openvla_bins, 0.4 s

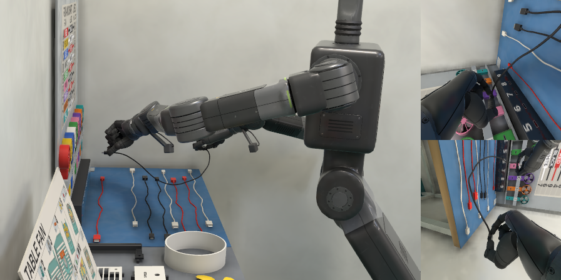R -24 28 2066, -37 44 82, -90 6 -44, 5, tips 16 33 106, 19 60 109, 6 45 62, -10 43 56, -22 42 51. L -312 39 1830, -80 60 6, 10 24 -96, 2, tips 18 -35 106, 18 -59 108, 6 -45 62, -10 -43 56, -22 -42 51. Base. Camera 601, 6 -97 -23

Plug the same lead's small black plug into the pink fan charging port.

57 118 117 130 93 119 0 129 131 125 128 125 125 128 128 128 128 128 128 128 128 128 102 139 127 128 131 128 0 128 128 128 128 128 128 128 128 128 128 128 128 128 128 128 128 128 128
